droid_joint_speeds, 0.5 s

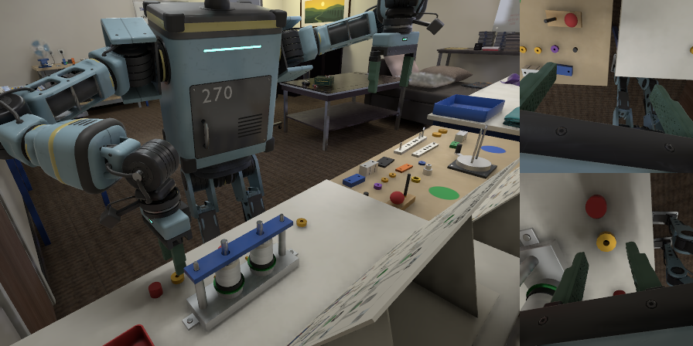R joints 78 59 -83 107 75 -82 -52, 423 -313 55, 0 0 -100, -98 -18 0, 45. L joints 125 60 -96 113 107 -99 54, 394 298 313, 0 0 -100, 0 -100 0, 110. Torso joints 504. Base. Camera 900 -379 462, -78 44 -45, 51 86 -4

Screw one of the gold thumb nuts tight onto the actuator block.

[-0.13, -0.05, -0.04, -0.11, -0.11, 0.14, -0.02, 0.59, 0.00, 0.00, 0.00, 0.00, 0.00, 0.00, 0.00, 0.00, 0.000, 0.000, 0.000, 0.000]
